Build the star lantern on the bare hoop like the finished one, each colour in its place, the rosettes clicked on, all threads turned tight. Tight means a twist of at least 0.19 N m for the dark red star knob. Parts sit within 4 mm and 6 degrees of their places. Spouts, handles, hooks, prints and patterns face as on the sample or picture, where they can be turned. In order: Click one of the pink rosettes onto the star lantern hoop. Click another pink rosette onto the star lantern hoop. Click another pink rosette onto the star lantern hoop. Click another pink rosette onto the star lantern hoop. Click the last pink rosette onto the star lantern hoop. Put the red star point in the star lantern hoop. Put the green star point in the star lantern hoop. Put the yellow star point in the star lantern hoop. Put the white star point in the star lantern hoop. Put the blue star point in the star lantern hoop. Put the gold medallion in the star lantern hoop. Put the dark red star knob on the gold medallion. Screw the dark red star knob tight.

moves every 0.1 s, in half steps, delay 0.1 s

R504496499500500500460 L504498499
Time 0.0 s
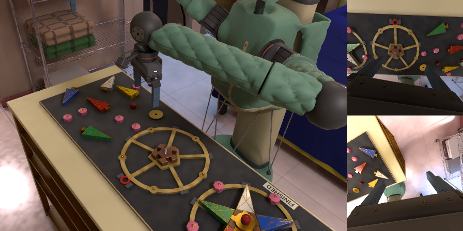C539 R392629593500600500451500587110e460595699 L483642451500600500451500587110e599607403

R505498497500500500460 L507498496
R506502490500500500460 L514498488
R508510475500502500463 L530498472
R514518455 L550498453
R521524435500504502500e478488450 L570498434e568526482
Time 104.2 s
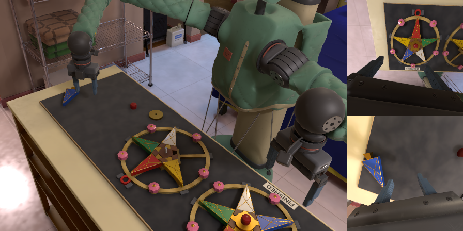C539 R416690521500600500599500485063e433620646 L570642368500600500451500587110e677642404

R423512556500498500500
R441522543
R458526531500498502500
R478524518
R492518508
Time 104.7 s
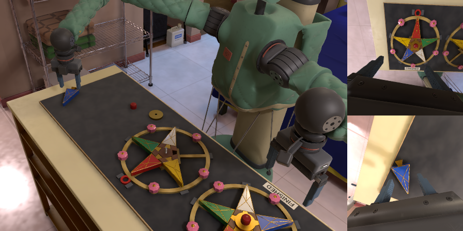C539 R399693532500600500599500486063e433624654 L570642368500600500451500587110e677642404

R499510502500500500500
hold
hold
hold
R503510503
R503520503
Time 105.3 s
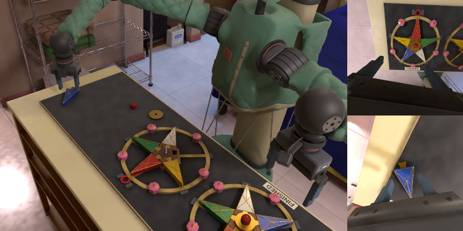C539 R397697533500600500599500487063e432625654 L570642368500600500451500587110e677642404

R503528503
R502526501
R502518501
R500508502
R500502502
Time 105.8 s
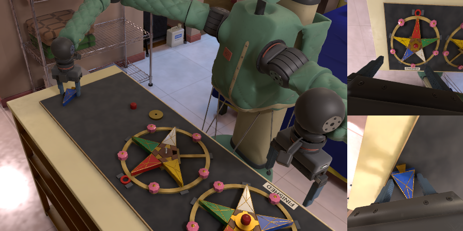C539 R397704533500600500599500486063e432628654 L570642368500600500451500587110e677642404

hold
R500498502500500500481
hold
hold
hold
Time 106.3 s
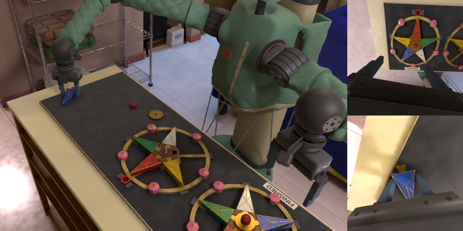C539 R397704533500600500599500486048e432629654 L570642368500600500451500587110e677642404

R503496503500500500494
hold
R500498502
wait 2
R500484502
R502470501e502486489
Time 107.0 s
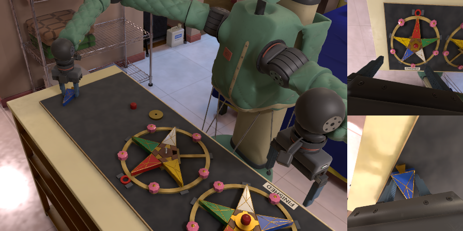C539 R397704533500600501599500486047e432629654 L570642368500600500451500587110e677642404

R506454499498498500500
R515444492500494500500
R534442479500486500500
R557448462500476500500
R574466449500468500500
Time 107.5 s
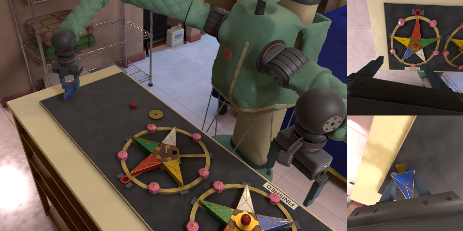C539 R401693531500600500600500492047e433623653 L570642368500600500451500587110e678642404

R586482440500464500500e495492444
R592494437500462500500e495492435
R592496437500462498500e496494433
R592498437500462498500e496502431
R592496437500462500500e497502427
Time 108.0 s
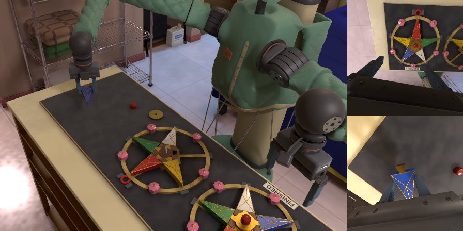C539 R422689515500600501597500523047e432619641 L570642367500600500451500587110e677642404

R590496437500462500500e499502426
R592498437500462498500e501502419
R588498440498462499500e503504421
R590496439498462500500
R592498439500462500500
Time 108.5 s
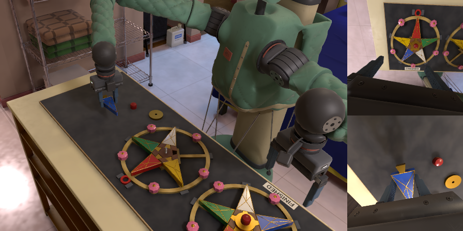C539 R446689498500600500583500556047e433618624 L570642367500600500451500587110e677642404

R592496437500462500500
R592496437500462500500e515504408
R592498437500462500500e519502407
R590496437498462499500
R592496437498462499500
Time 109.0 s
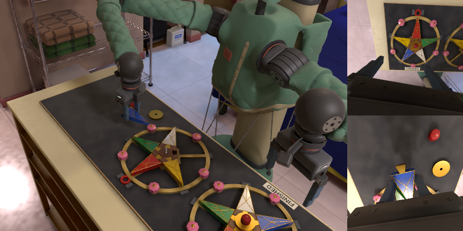C539 R470689481499600501559500581047e436617602 L570642367500600500451500587110e677642404

R592498439500462500500
R590498439500462500500
R590496437500462500500e537508405
R588496438498464500500
R590496437498464500500
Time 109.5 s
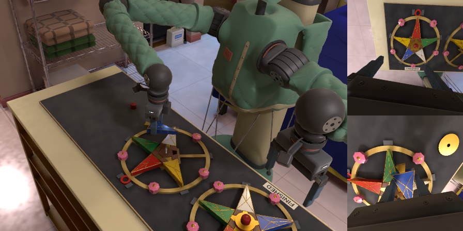C539 R494689464500600501528500596047e444619579 L570642367500600500451500587110e677642404

R589500441500464498500
R574508449500468498500
R560516461498474500500
R541522474498482500500
R524522488500490500500
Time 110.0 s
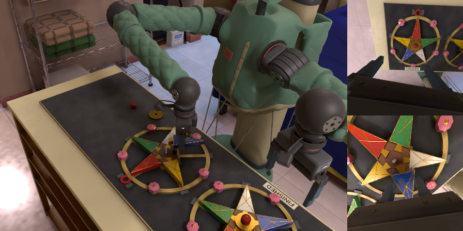C539 R514690450500600500500500600047e454622560 L570642367500600500451500587110e677641404

R509520496
R504514501
R500506502
hold
hold
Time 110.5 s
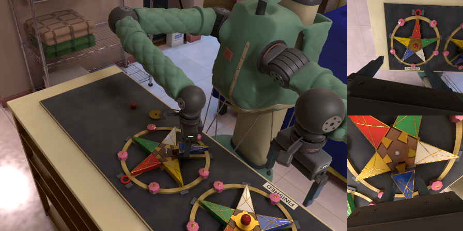C539 R518696447500600500493500600047e455625556 L570642368500600500451500587110e677641404

hold
hold
hold
R499496504
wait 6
R500498502
R500502502
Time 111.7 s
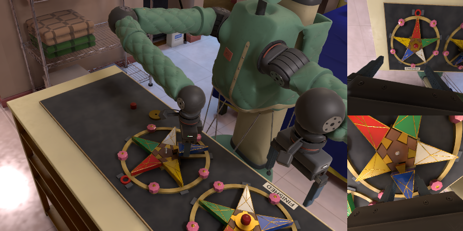C539 R518696447500600500493500600047e455625556 L570642367500600500451500587110e677641404

R502506501
R502508501
R500508502
R500506502
R500506502
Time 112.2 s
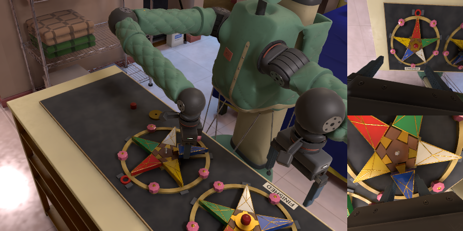C539 R518698447500600500493500600047e455626556 L570642367500600500451500587110e677641404

R500506502e506506490
R500506502
R500506502
R501508504
R501506504
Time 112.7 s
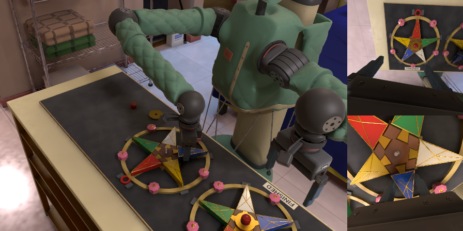C539 R518701447500600500493500600047e455627556 L570642368500600500451500587110e677641404

R500504502
hold
hold
R501498504500500500511
hold
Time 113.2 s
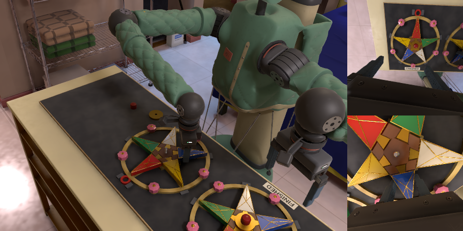C539 R518702447500600500493500600047e455628556 L570642368500600500451500587110e677641404

hold
R500496502
R500494502
R500484502
R501470504
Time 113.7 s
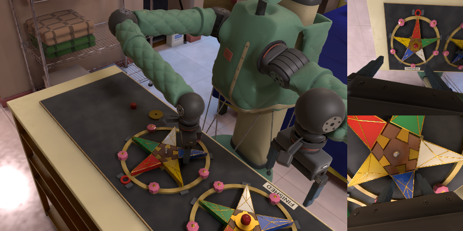C539 R518702447500600500493500600058e455628556 L570642367500600500451500587110e677641404

R497454511
R492446525
R478448553
R466460580500500500516
R456476597
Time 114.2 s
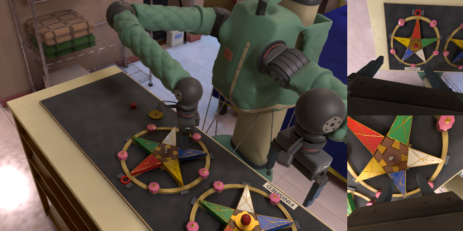C539 R514691455500600500493500600058e453622562 L570642367500600500451500587110e677641404

R453490602e455498587
R452498606e455500595
R452498606e460502596
R454498606500500500500e464506597
R452500606e465510603
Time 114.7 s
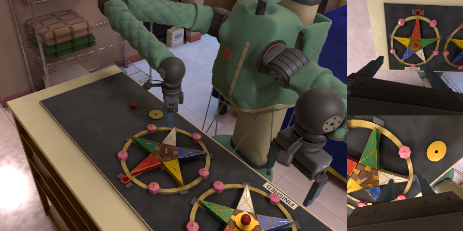C539 R502689481500600500493500600067e440619588 L570642368500600500451500587110e677642404

R456508599e471516593
R460516588e478522579
R472524564e485522555
R483528541e491524529
R493524520e494518510
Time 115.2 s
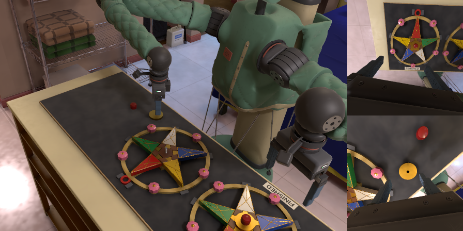C539 R491694503500600499493501600074e433622613 L570642368500600500451500587110e677642404

R496518509
hold
hold
hold
hold
R500498502
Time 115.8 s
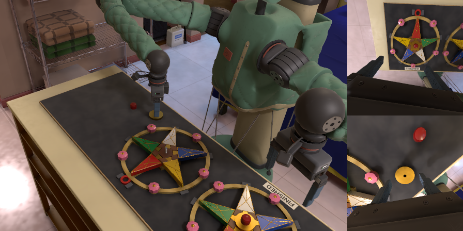C539 R490697505500600500493500600074e432624615 L570642368500600500451500587110e677642404

hold
hold
R502498500
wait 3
R500510502
R500522502
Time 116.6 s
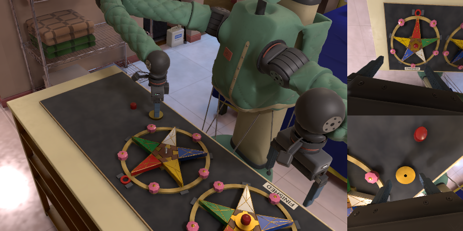C539 R491697504500600500493500600074e432625615 L570642367500600500451500587110e677642404

R500528502
R499526502
R501520504
R501510504
hold
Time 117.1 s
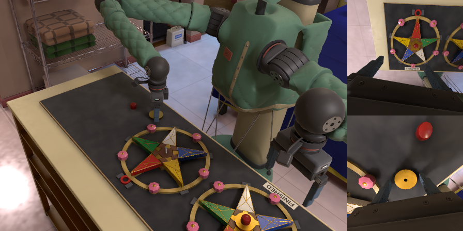C539 R491704504500600500493500600074e431629614 L570642367500600500451500587110e677642404

R500498502
R500498502500500500479
hold
hold
hold
hold
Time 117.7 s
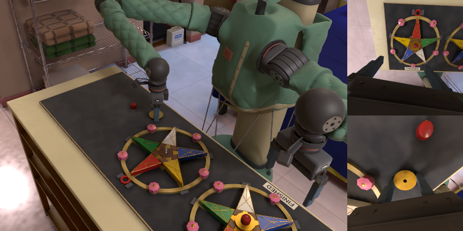C539 R491704504500600500493500600057e431629614 L570642367500600500451500587110e677642404

hold
R500496502500500500495
R500494502
R500484502
R500470502
R503452495
R504440485e509470479
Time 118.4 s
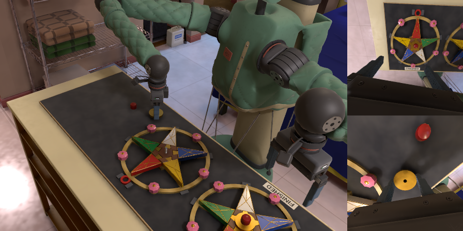C539 R490701504500600500493500600056e432628614 L570642367500600500451500587110e677642404

R510440454e515470451
R515450426e519480423
R520470403e525494397
R519484392e527504391
R521494390e532508387
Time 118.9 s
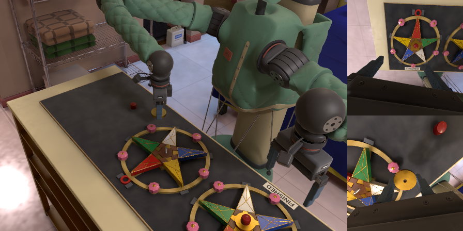C539 R494689486500600501493499600056e436620601 L570642367500600500451500587110e677642404

R521496390e537510388
R521498390e541514389
R519498392e544516395
R518498403e544518403
R514500421e539514423
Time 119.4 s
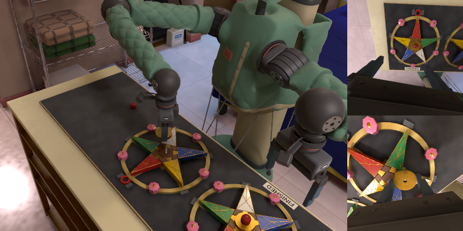C539 R499689457500600501493499600056e446622574 L570642367500600500451500587110e677642404

R510500446e530512443
R505502470e519518460
R502502489e511514477
R500502498e506512484
hold
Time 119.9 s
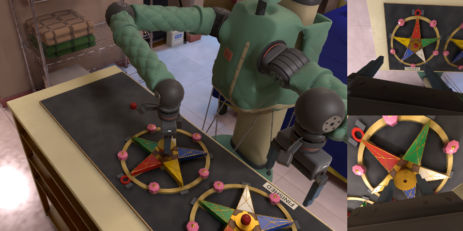C539 R501690446500600500493500600056e452623562 L570642368500600500451500587110e677641404

hold
hold
hold
R501496504
hold
hold
R501496504
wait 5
R500498502
R500502502
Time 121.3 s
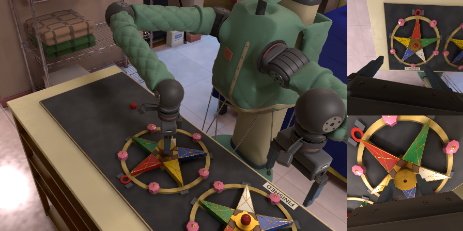C539 R501690446500600500493500600056e452623563 L570642367500600500451500587110e677641404

R501506504
R503508503
R500508502
R500506502
R500506502
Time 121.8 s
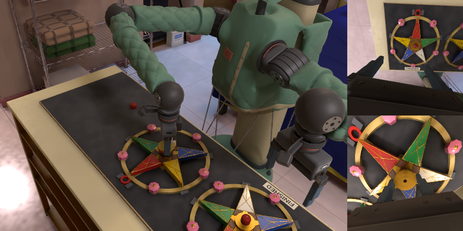C539 R501693446500600500493500600056e451624562 L570642367500600500451500587110e677641404

R500506502
R500508502
R501506504
R503506503
R500506502
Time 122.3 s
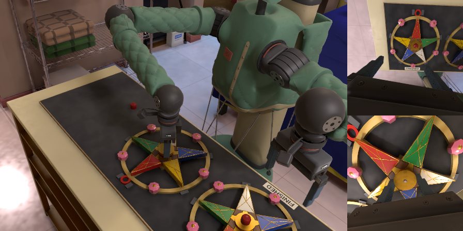C539 R501695446500600500493500600056e451626562 L570642367500600500451500587110e677641404

R500508502
R500508502
R501504504
hold
hold
